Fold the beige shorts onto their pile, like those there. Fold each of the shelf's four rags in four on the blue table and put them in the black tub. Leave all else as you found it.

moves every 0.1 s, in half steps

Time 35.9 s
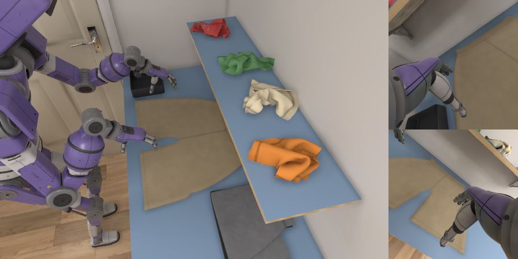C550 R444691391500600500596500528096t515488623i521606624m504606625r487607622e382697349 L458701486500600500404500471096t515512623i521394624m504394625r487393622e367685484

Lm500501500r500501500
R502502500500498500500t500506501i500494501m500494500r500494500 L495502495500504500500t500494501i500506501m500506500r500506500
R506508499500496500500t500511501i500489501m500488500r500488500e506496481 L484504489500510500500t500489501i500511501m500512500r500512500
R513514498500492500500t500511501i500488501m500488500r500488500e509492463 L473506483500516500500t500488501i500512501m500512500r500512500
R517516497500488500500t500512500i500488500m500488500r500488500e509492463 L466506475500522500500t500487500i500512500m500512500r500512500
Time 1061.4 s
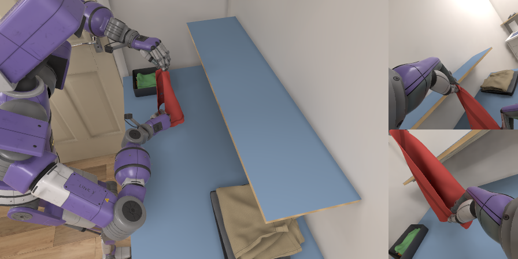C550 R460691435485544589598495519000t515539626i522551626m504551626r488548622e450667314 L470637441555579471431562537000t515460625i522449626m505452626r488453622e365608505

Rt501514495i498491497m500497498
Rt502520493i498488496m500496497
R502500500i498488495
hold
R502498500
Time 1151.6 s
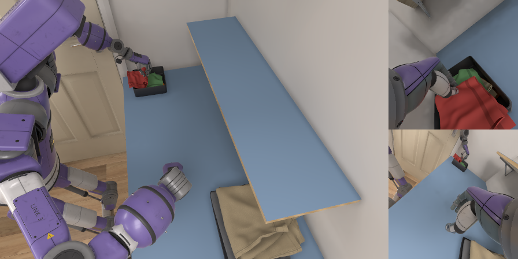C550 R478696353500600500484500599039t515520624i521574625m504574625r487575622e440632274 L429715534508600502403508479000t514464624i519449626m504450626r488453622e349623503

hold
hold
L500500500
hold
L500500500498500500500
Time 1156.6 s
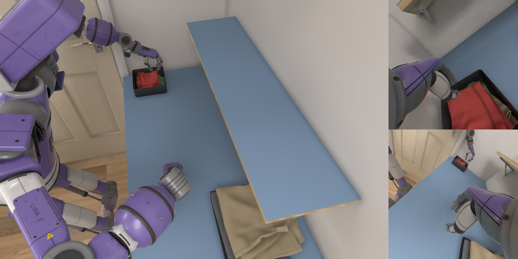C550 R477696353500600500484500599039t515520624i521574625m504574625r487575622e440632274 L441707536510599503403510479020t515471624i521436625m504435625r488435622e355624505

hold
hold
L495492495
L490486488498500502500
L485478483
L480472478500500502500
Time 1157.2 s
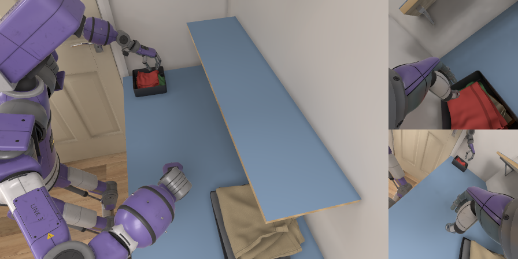C550 R478696353500600500484500599039t515520624i521574625m504574625r487575622e440632274 L439704534509600502403509479020t515471624i521436625m504435625r488435622e351624504

L476468475499500504500
L477468473499500504500
L476468475499500504500
L478472478499500504500
L483476481
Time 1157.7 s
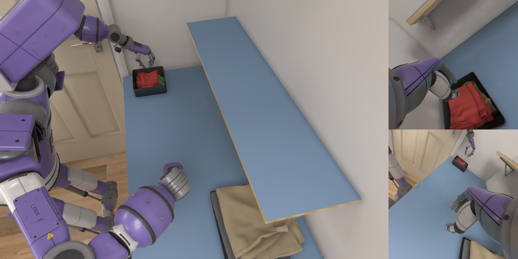C550 R478696353500600500484500599039t515520624i521574625m504574625r487575622e440632274 L433695527506600502403506479020t515471624i521436625m504435625r488435622e340623500

L488482486
L493492493
hold
hold
L500500502500500502500
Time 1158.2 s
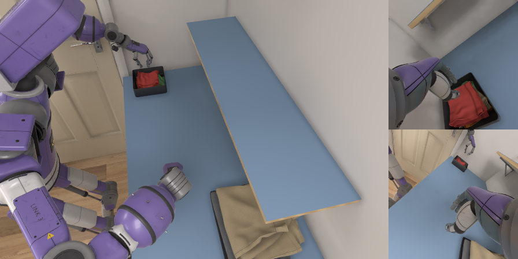C550 R478696353500600500484500599039t515520624i521574625m504574625r487575622e440632274 L431693525506600502402506479020t515471624i521436625m504435625r488435622e338623499

hold
hold
R498498500t500497500i500503500m500503500r500503500 L500498488t500503500i500497500m500497500r500497500
R496496497500502500500t500491500i500509500m500509500r500509500 L500496476500502500500t500509500i500491500m500492500r500491500
R495492493t500486500i500514500m500514500r500514500 L498494465500504500500t500514500i500486500m500487500r500486500
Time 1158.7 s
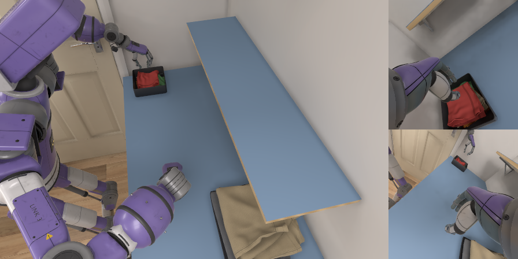C550 R477696353500600500485500599050t515514624i521580625m504580625r487581622e440632274 L431692522505600502402505480031t515476624i521430625m504430625r488429622e337622499

R493490493500502500500t500483500i500517500m500517500r500516500 L498492459t500517500i500483500m500484500r500484500
R491488492t500482500i500515500m500517500r500516500 L499490451498504500500t500518500i500483500m500482500r500483500
R492488490500502500500i500511500 L500488445498504500500t500518500i500483500m500482500r500483500
R492488490500502500500 L498490445500504500500t500516500i500485500m500484500r500485500
R493488493500502500500 L498490445500504500500r500490499
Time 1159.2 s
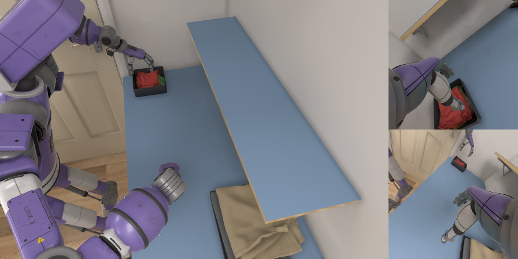C550 R475693351500600500486500599090t515494624i521599625m504599625r487599622e437630271 L430690508505600501402505483085t515503625i521403626m504403626r488403622e333621497

R493488493500504500500 L498490445500504500500
R491488492 L498490445500504500500
R492488490500502500500 L498490447500506500500
R492488490500502500500 L498490447498506500500
R491488492500502500500 L498490447
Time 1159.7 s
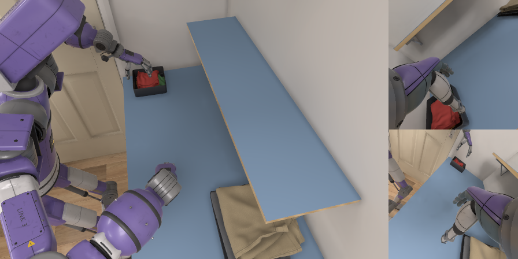C550 R473689348500600500489500599090t515494624i521599625m504599625r487599622e434628269 L430687493505600501401506487090t514506624i521401626m504401625r488400621e331621496

R491488492500502500500 L500490445500504500500
R494490491500502500500 L499490449500504500500e498508500
R493490493500502500500 L499492453498504500500
R495492493 L499492463
R497494495 L499496473500502502500
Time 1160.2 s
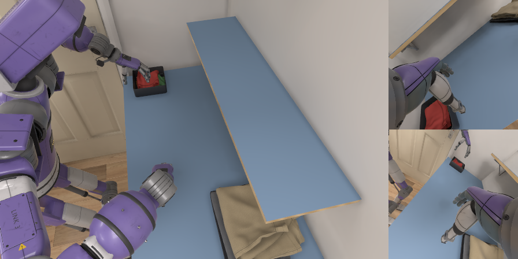C550 R471687346500600500491500600090t515494624i521599625m504599625r487599622e431627267 L429684481506600501401506490090t515506624i521401626m504401625r488400621e331622496

L501498484
L501500496500502500500
L500500500
hold
R498500500500502500500
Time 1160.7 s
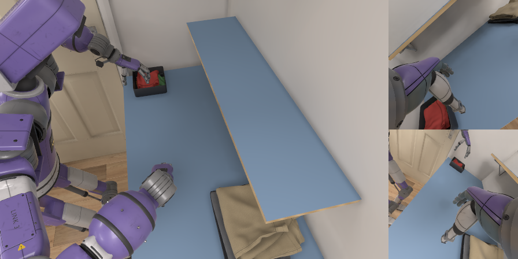C550 R471686346500600500491500600090t515494624i521599625m504599625r487599622e430627266 L429684480505600501401505491090t515506624i521401626m504401625r488400621e331622496

hold
R500500500
hold
hold
hold
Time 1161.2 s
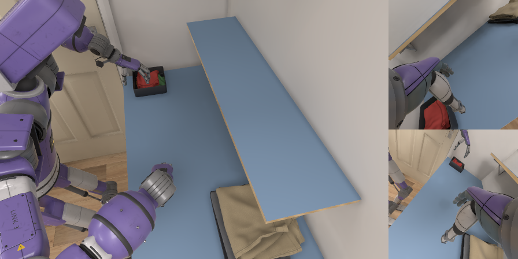C550 R471686346500600500491500600090t515494624i521599625m504599625r487599622e430627266 L429684480505600500401505491090t515506624i521401626m504401625r488400621e331622496

hold
hold
hold
hold
hold
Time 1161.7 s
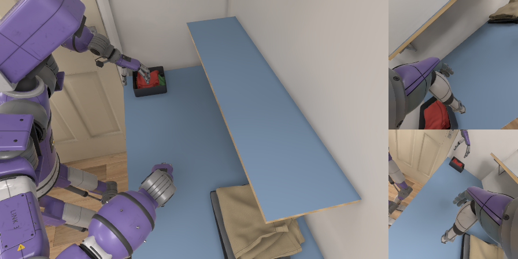C550 R471686346500600500491500600090t515494624i521599625m504599625r487599622e430627266 L429684480505600500401505491090t515506624i521401626m504401625r488400621e331622496

done
